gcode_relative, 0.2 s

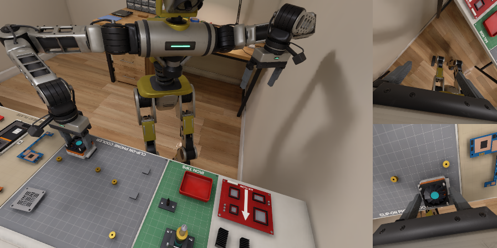R 274 -396 49, 0 0 -100, -56 -83 0, 69. L 319 231 260, 0 0 -100, -1 -100 0, 110. Base. Camera 741 -228 571, -64 31 -70, 32 94 13

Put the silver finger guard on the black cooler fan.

T1 G91 G1 X0.2 Y-0.5 Z16.7
